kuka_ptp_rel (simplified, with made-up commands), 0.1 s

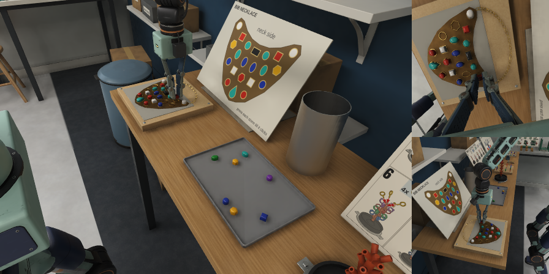R joints -25 49 9 87 -9 45 -49, 510 290 62, 0 0 -100, 100 -6 0, 12. Torso joints 401. Base. Camera 163 -380 489, 44 64 -63, 83 -56 2

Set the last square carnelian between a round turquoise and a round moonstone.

PTP_REL {A1 -0.03, A2 0.24, A3 -0.03, A4 -0.01, A5 -0.04, A6 -0.23, A7 0.04}
GRIP(0.0)
